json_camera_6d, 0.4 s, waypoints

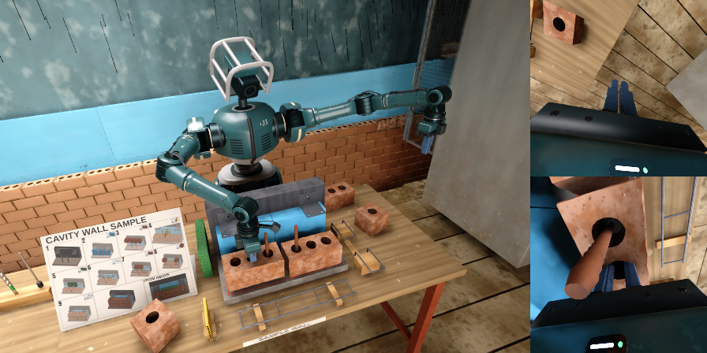R -41 275 931, 8 86 51, 26 47 -84, 18. L 619 -103 1092, 7 86 51, 80 -36 48, 5. Base. Camera 1555, -7 -86 -51
{"right": {"position": [-0.041, 0.275, 0.931], "rotation": [0.963, -0.196, 0.187, 0.260, 0.475, -0.841], "gripper": 0.018}, "left": {"position": [0.619, -0.103, 1.092], "rotation": [-0.594, -0.378, 0.710, 0.802, -0.355, 0.481], "gripper": 0.005}, "base": [0.000, 0.000, 0.000]}

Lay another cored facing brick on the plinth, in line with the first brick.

{"right": {"position": [-0.040, 0.283, 0.937], "rotation": [0.963, -0.195, 0.188, 0.260, 0.472, -0.842], "gripper": 0.032}, "left": {"position": [0.619, -0.104, 1.093], "rotation": [-0.594, -0.376, 0.711, 0.802, -0.354, 0.482], "gripper": 0.007}, "base": [0.000, 0.000, 0.000]}
